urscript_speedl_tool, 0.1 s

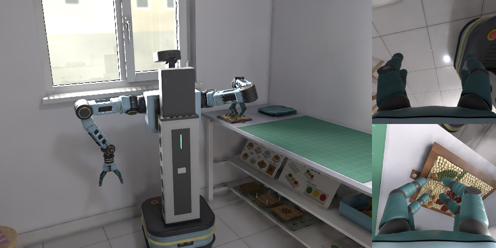R 343 563 2172, 0 100 0, -81 0 59, 30, tips 19 -22 131, 19 24 132, -19 18 131, -19 -18 131. L -490 908 1875, 0 100 0, 97 0 26, 112, tips 19 66 131, 19 -66 131, -19 -66 131, -19 66 131. Base. Camera 1365, -1 28 96, 100 2 0

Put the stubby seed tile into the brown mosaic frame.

speedl(in_tool([-0.044, -0.034, -0.095, 0.00, 0.00, 0.00]), a=5) # right
rq_move(126) # right
set_thumb([0.000, 0.000, 0.000]) # right
set_index([0.000, 0.000, 0.000]) # right
set_middle([0.000, 0.000, 0.000]) # right
set_ring([0.000, 0.000, 0.000]) # right
speedl(in_tool([0.000, 0.000, 0.000, 0.00, 0.00, 0.00]), a=5) # left
rq_move(0) # left
set_thumb([0.000, 0.000, 0.000]) # left
set_index([0.000, 0.000, 0.000]) # left
set_middle([0.000, 0.000, 0.000]) # left
set_ring([0.000, 0.000, 0.000]) # left
set_base([0.000, 0.000, 0.00])
